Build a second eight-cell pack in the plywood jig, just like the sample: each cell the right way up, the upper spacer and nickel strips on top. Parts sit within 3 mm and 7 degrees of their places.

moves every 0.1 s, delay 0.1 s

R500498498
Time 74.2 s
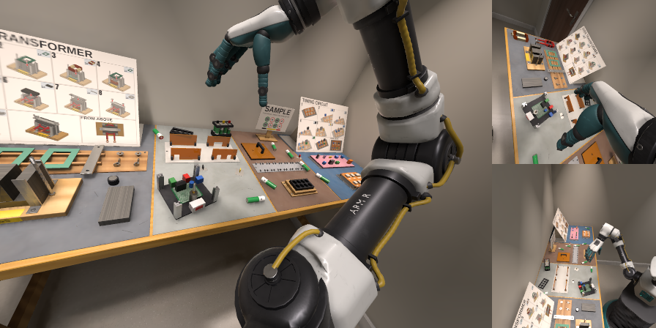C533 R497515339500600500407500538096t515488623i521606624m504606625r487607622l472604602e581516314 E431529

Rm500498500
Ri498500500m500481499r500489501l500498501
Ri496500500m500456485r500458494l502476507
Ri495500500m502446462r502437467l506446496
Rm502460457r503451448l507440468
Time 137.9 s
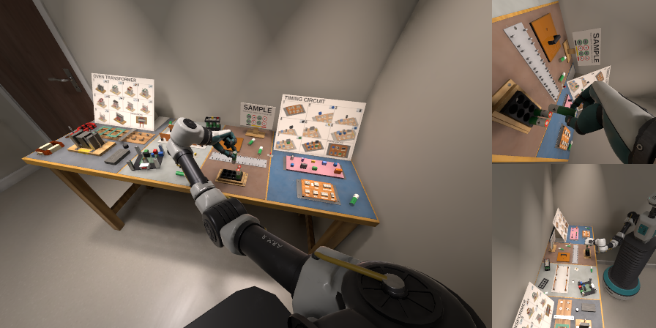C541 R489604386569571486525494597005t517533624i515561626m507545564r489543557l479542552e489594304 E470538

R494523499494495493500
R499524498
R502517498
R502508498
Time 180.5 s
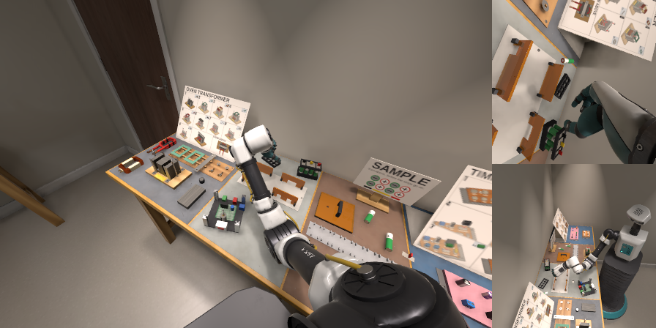C541 R533609388571569516459522588018t515523624i515570626m507543574r490540566l479539559e530616303 E470538

R488505515496480503500
R488505515497480504500
R487505515498480504500
R488505515499481504500
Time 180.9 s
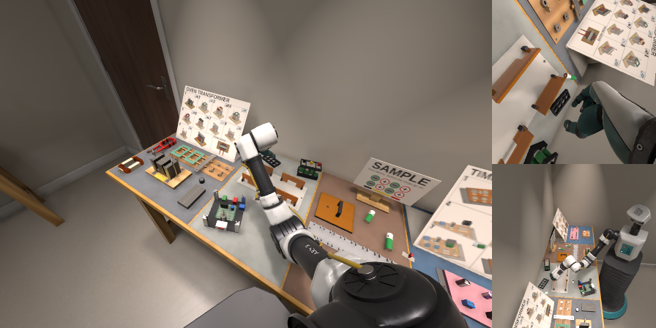C541 R528612395562573530435525572018t515523624i515570626m507543574r490540566l479539559e534615305 E470538

R488506516499481505500
R488506517500481506500
R487506517501481507500
R487507518502481507500
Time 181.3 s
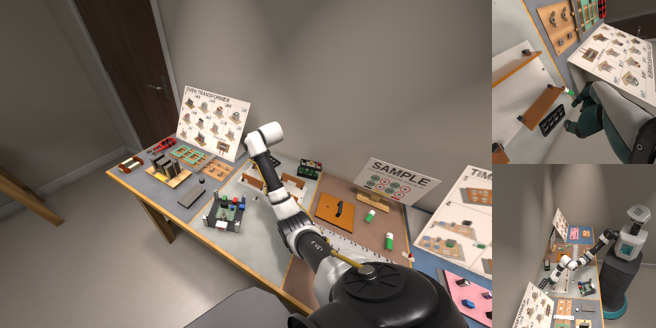C541 R522615403547577544417521551018t515523624i515570626m507543574r490540566l479539559e540612308 E470538

R487507519503481508500
R487508519505482508500
R487510520505483509500
R489515520505486508500
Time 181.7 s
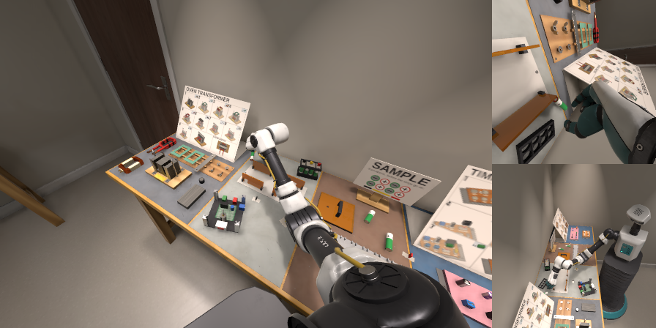C541 R516619411525579556405511528018t515523624i515570626m507543574r490540566l479539559e546609310 E470538

R492517519505489507500
R495512511
R498503504502498502500
R499498499
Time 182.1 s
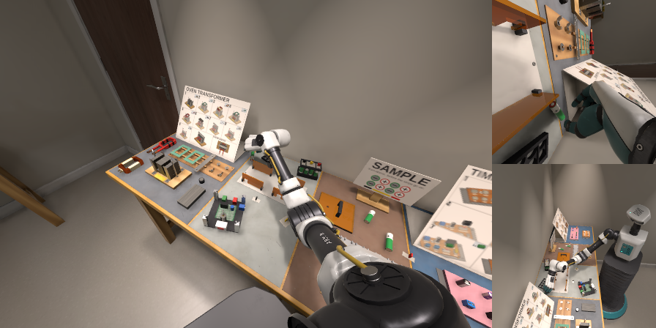C541 R511626419509577564401501513018t515523624i515570626m507543574r490540566l479539559e546607312 E470538

hold
hold
hold
R500507503
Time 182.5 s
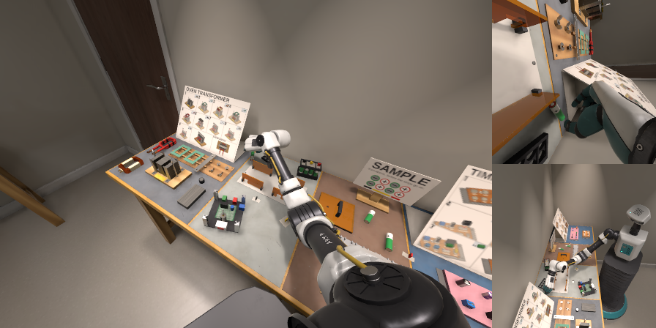C541 R512626419508576564401500513018t515523624i515570626m507543574r490540566l479539559e547607312 E470538

R501515508499500500500
R501518509
R501515508500499500500
R500512505
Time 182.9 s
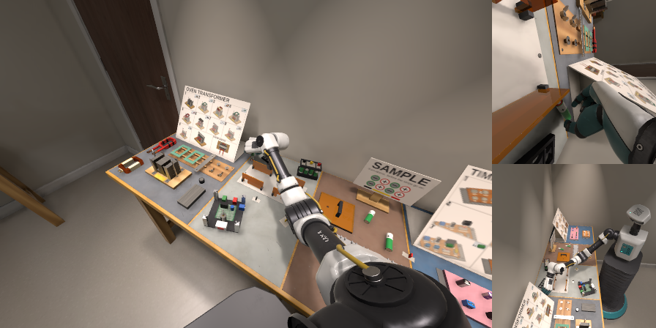C541 R512632422508577563401500513018t515523624i515570626m507543574r490540566l479539559e545606314 E470538

R500508503
R500504501
hold
hold
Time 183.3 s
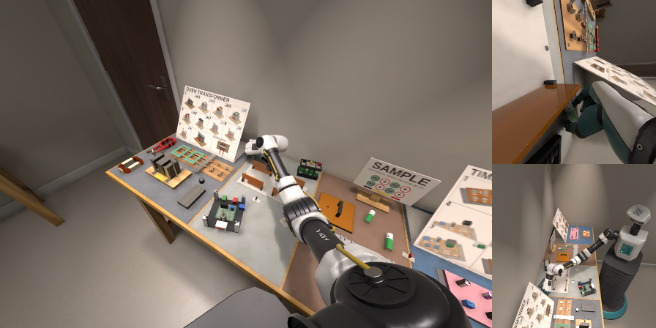C541 R512635424508577564401500512018t515523624i515570626m507543574r490540566l479539559e543605315 E470538

Rt500506500i500494500
hold
Rt500506500i500493500
Rt501505500i501493500
Rt501504500i501493500
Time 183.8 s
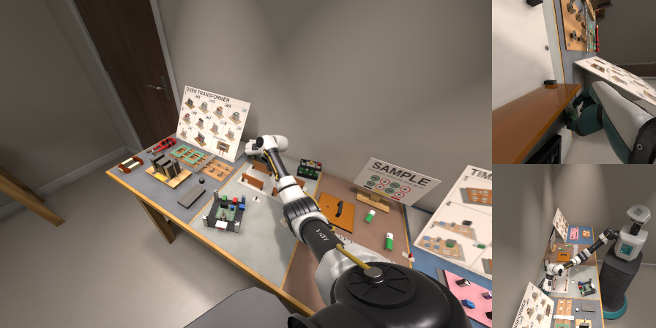C541 R512635424508577564401500512010t515529624i515565626m507543574r490540566l479539559e543605315 E470538

Rt500505500i501492499
Rt500501500i501495499
Rt501507498i502490497r500500499
Rt502514495i503484494m500500497r500500497l500500497
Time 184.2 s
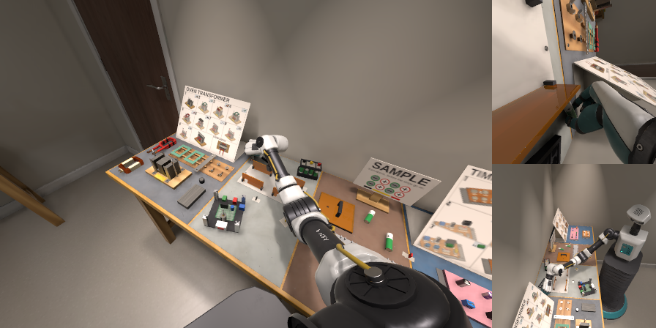C541 R512635424508577564401500512006t515531625i515561626m507543574r490540566l479539559e543605315 E470538

Rt502518494i503481493l501500497
Rm500500497r500500497
Rt501518494m500500497r500500497l501501498
Rm500500497l501500498
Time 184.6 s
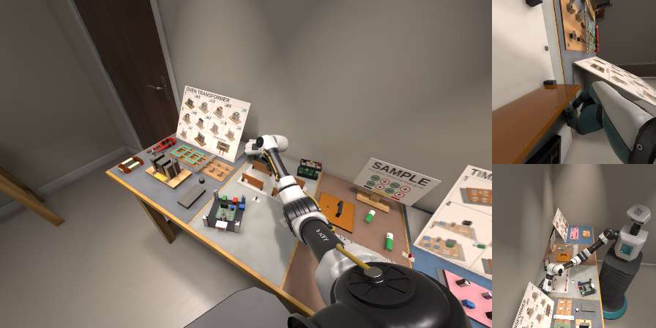C541 R512635424507577564401500512004t515532624i516560626m507543571r490540563l479539557e543605315 E470538

Ri503481493m500500497r500500497l500500498
Rm500500497l500500498
Rt502518494m500500497r500501497l500500498
R500492499
R500480499m500500497l500501498
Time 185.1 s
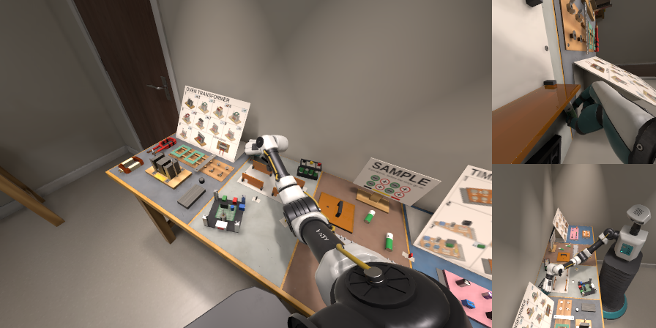C541 R512635424508577564401500512004t515532624i515560626m507544566r491540559l479540553e543605315 E470538

R500465498t502515495i503484494m500501498r499501498
R499455495500498500500t501510498i502489497m500501498
R499453488500493500500t501508498i501491498r499501499l500501499
R500457481500487500500t501510497i501490497r500501500l500501500
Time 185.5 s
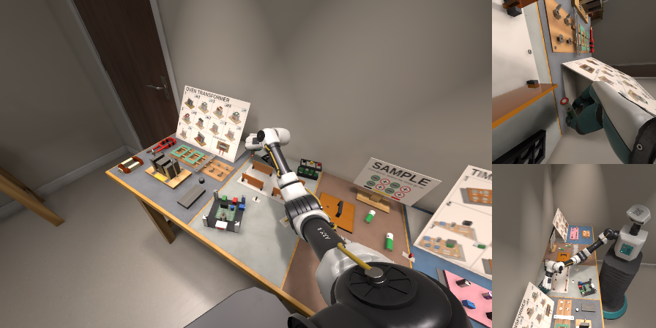C541 R512624424507577564401500511005t515532624i516560626m507544563r490542556l479541551e544603316 E470538

R501469475500484500500t501512496i502488496
R500481472500481500500t501513496i502486495r500501500
R499493471500480500500t502515495i503485494
R499496471500480500500t502517495i503483494
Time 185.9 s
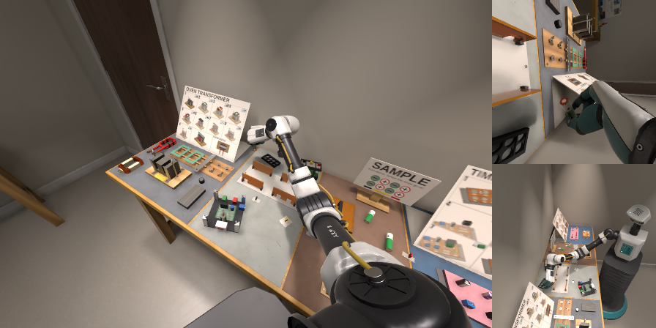C541 R512611415494577564400500490005t515532624i515560626m507545563r490542556l478542551e553600316 E470538

R499498471499480500500t502519494i503482493
R499498471499480501500
R499498472499480501500t502518494
R500498472500480500500
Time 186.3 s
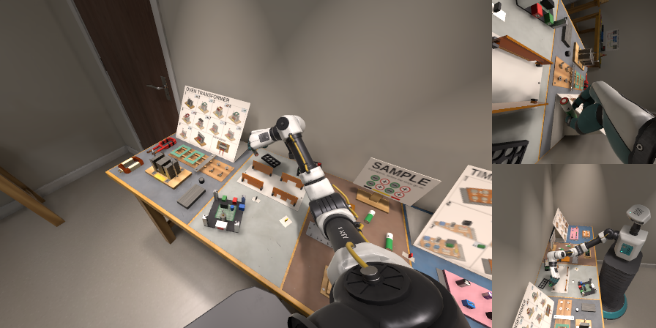C541 R510611403477577560407500463005t515532624i516560626m507545563r490543556l478542551e563598314 E470538

R500498472500480500500
R499499471500480500500
R499499471499480501500
R499499472499480500500
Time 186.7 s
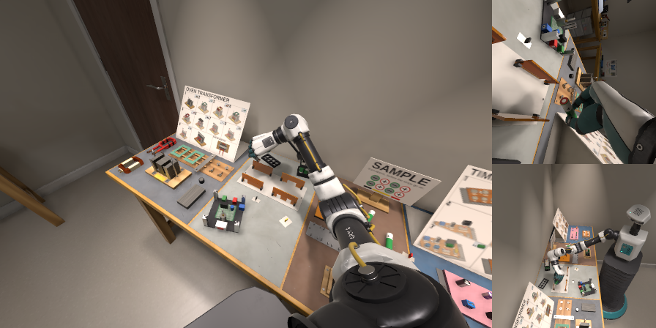C541 R510610392461577551421501439005t515532624i516559626m507545563r490543556l478542551e568596313 E470538

R499498478500484500500
hold
R499498496t502515495i503484494
R500498499499500500500t501510497i502490497l500500499
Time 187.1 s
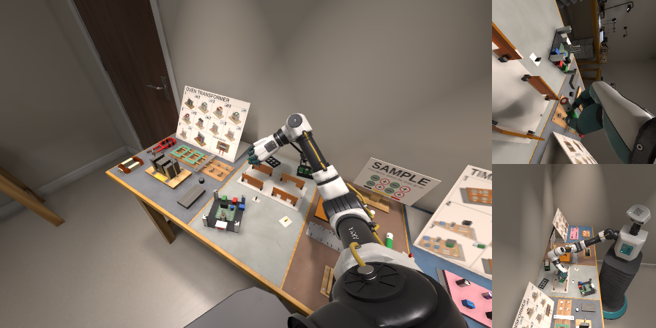C541 R509611383451576542435501424005t515532624i516559626m507545563r490543556l478542551e570596313 E470538

Rt501509498i502491498
hold
Ri501491497l501500501
Rm500500501 B494503500
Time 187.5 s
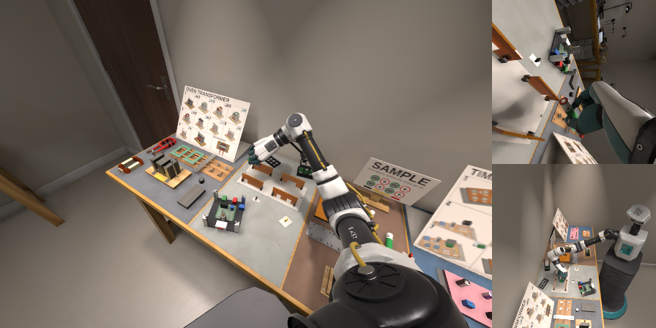C541 R509611384451577541435500424005t515532625i516560626m507545563r490543556l478542550e570595313 E470538

B483507500
B470512500
B459516501
B450520501
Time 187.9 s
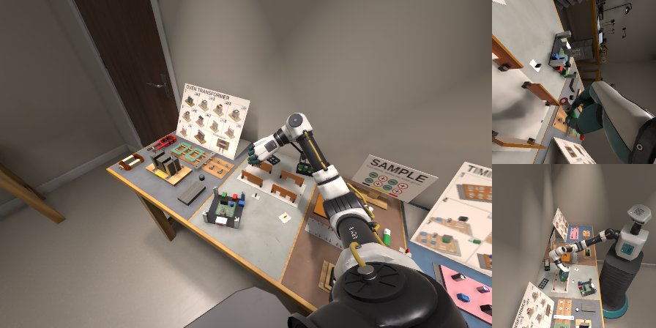C541 R509611382451577541435500424005t515532625i516560626m507545564r490543556l478542551e571595310 E470538

B444523500
B440525500
B440524501
B442523501
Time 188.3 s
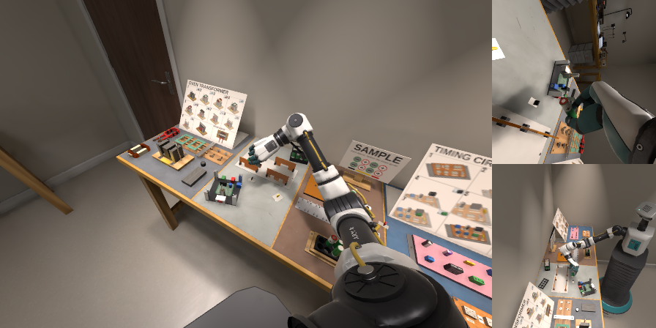C541 R509610383451577542435500424005t515532625i516560626m507545564r490543556l478542551e570595313 E470538

B446522500
B454519500
B464515500
B475510500
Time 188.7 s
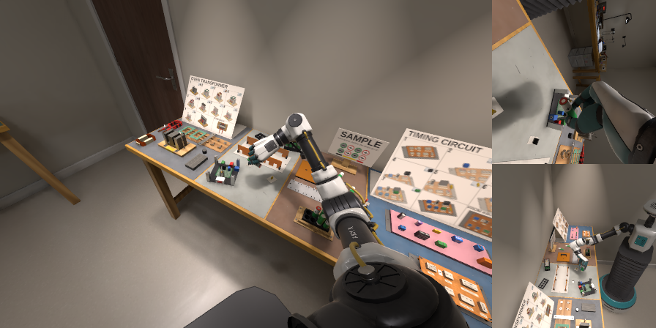C541 R509610384451577542435500424005t515532625i516560626m507545564r490543556l478542551e569596315 E470538

B487505500
hold
hold
hold
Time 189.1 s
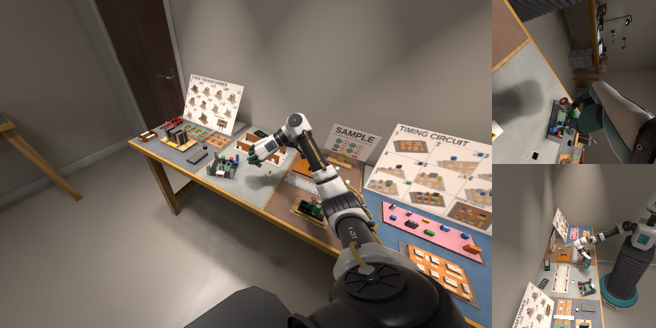C541 R509610384451577542435500424005t515532625i516560626m507545564r490543556l478542551e569596314 E470538

hold
hold
hold
hold
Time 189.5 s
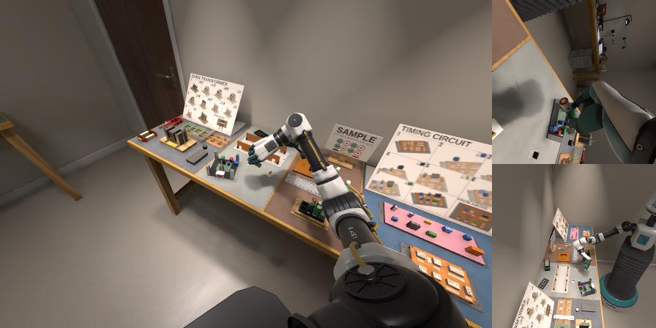C541 R509610383451577541435500424005t515532625i516560626m507545564r490543556l478542551e570595313 E470538

hold
hold
hold
R501513497
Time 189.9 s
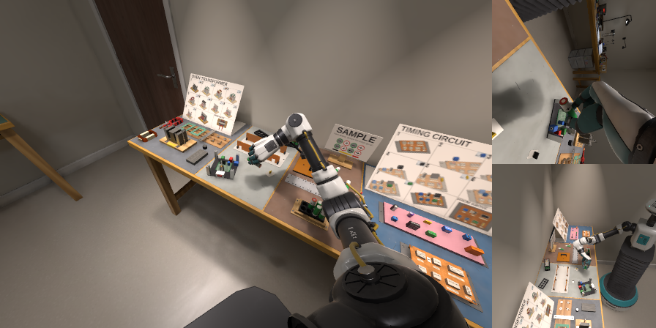C541 R509611384451577541435500424005t515532625i516560626m507545564r490543556l478542551e570595313 E470538

R502529496
R502535496
R502530497
R501525498
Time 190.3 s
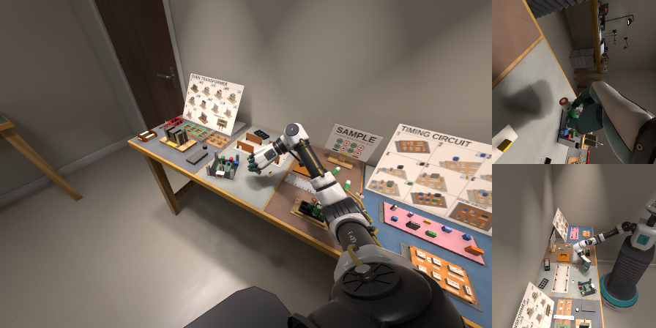C541 R510623383451577541435500424005t515532625i516560626m507545564r490543556l478542551e570600309 E470538

R500519498
R499510498
R499502499
hold
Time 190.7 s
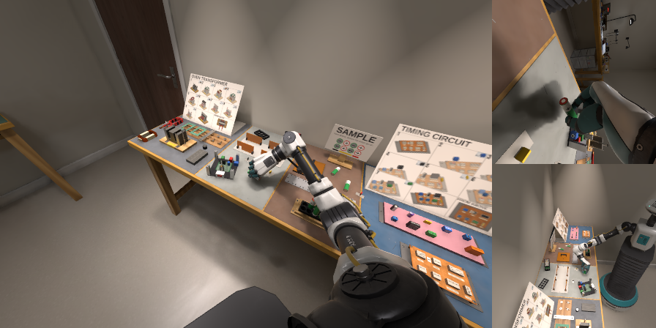C541 R510629383451577541435500424005t515532625i516560626m507545564r490543556l478542551e569602308 E470538

hold
hold
R500505499
R500512499
R500514498
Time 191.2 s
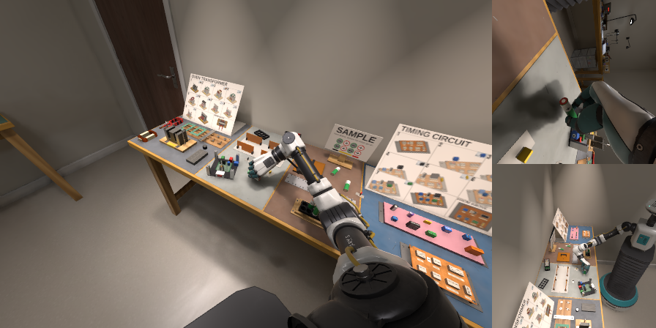C541 R510632383451577541435500424005t515532625i516560626m507545564r490543556l478542551e568603308 E470538

R500510498t501507498i500493498
R500505498501500500500t500502499i500498499
Rt500499500i500501500
Rt500497500i500503500
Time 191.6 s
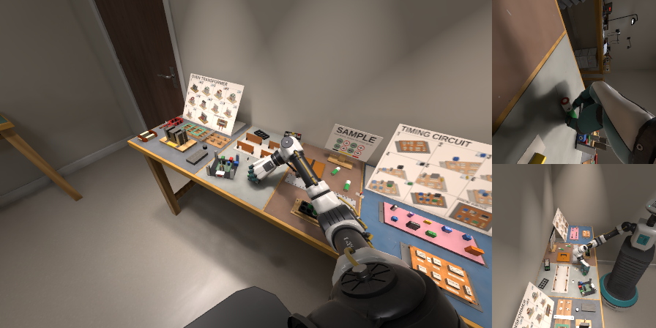C541 R510635383451576542435500424007t515531625i515561626m507545564r490543556l478542551e568604307 E470538

Rt500495500i500505500
Rt500490500i500511500m500501503r500499502l500499501
Rt500494500i500511499m499500504r500497504l501498505
Ri500509499r500498506l500499504
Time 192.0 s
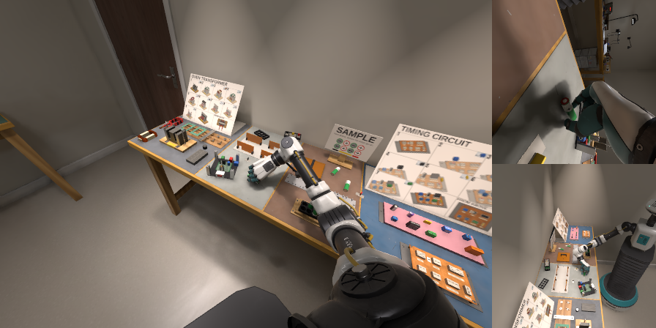C541 R510635383451576542435500424018t515524625i515569626m507545565r490542558l478541552e568604307 E470538

Rt500501500i500503499m500500506r500499503l500499503
Ri500498500m500500505r500500502l500500502
Ri500496501m500499505r500500502
Rl500500502
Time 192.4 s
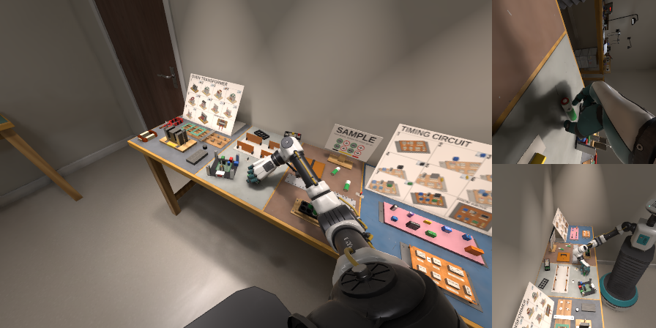C541 R510635383451577542435500424021t515523625i516573625m506545572r490540562l478540557e568604307 E470538

Rr500500502
Rm500500501r500500502l500500502
Rr500500502
Ri499499499
Rl501499501
hold
R500493499499501499500
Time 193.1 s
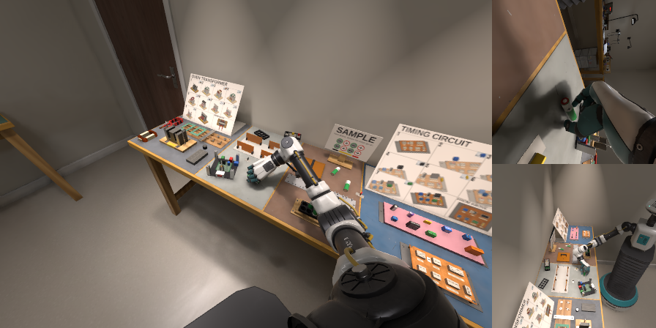C541 R510635383451577542435500424018t515523625i515570625m506544574r490540566l479539560e568604307 E470538

R500484499497504498500
R499480498495507496500
R499485498492511493500
R499490497490513492500
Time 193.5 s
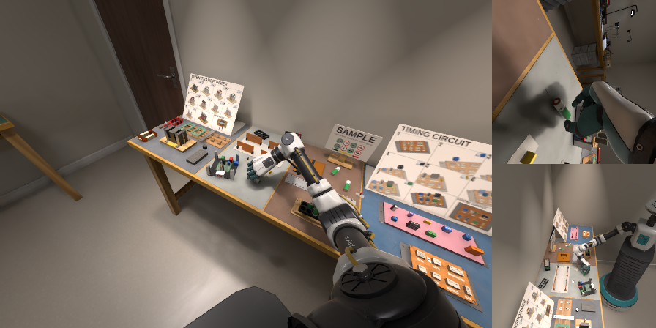C541 R510630382457581541430499429018t515523625i515570625m506544574r490540566l479539560e569603308 E470538

R499492498490515492500
R500493498490516492500
R500494498490516493500
R500495497491516493500
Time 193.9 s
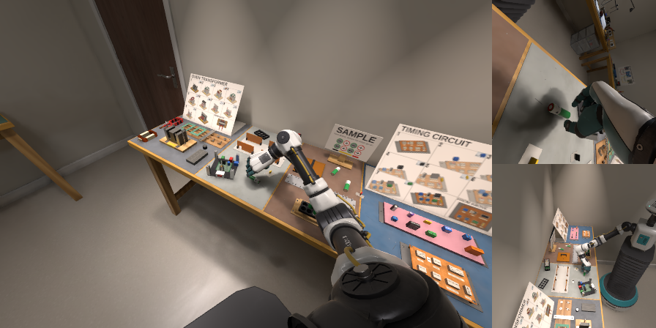C541 R511628382475590535416498446018t515523625i515570625m506544574r490540566l479539560e566603308 E470538

R500496497491516493500
R500496497492516494500
R500495498492517494500
R500496498493517495500
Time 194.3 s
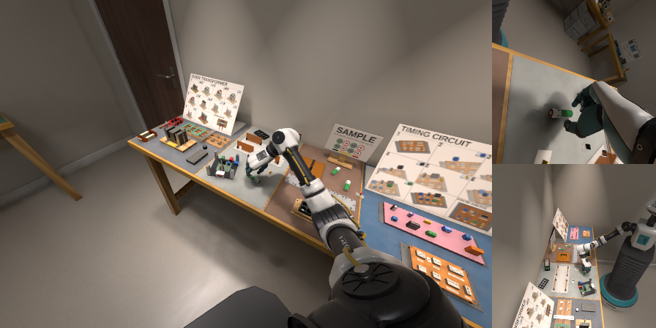C541 R512627381491596527406501466018t515523625i515570625m506544574r490540566l479539560e564605309 E470538

R500496498493518495500
R501496498493518495500
R501496498494518496500
R501497498494518496500
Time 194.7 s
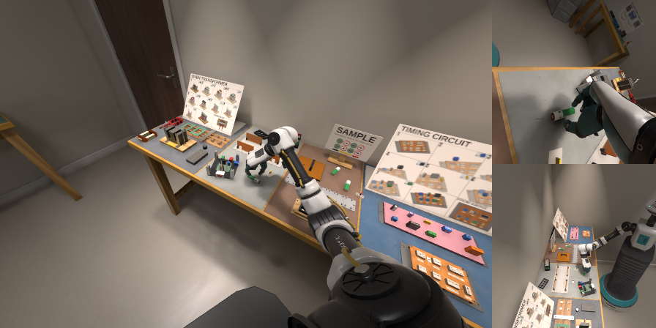C541 R513627380504598517401505491018t515523625i515570625m506544574r490540566l479539560e561606309 E470538

R501497498495519497500
R501496498495519497500
R501497497495519498500
R501497498496519498500
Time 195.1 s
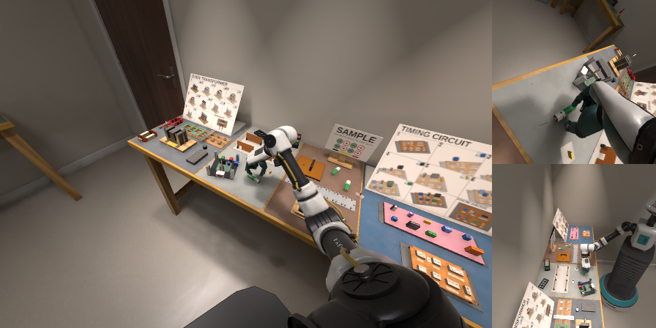C541 R514626380511599507402510517018t515523625i515570625m506544574r490540566l479539560e559608308 E470538

R501497498497519499500
R501496498497519499500
R502496497497519500500
R502497497497519500500
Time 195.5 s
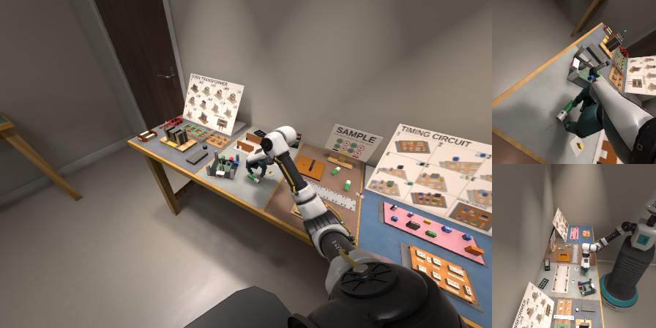C541 R514625379513599499411513543018t515523625i515570625m506544574r490540566l479539560e559609306 E470538

R502497498498519501500
R501497498498515501500
R501498498499508500500
hold
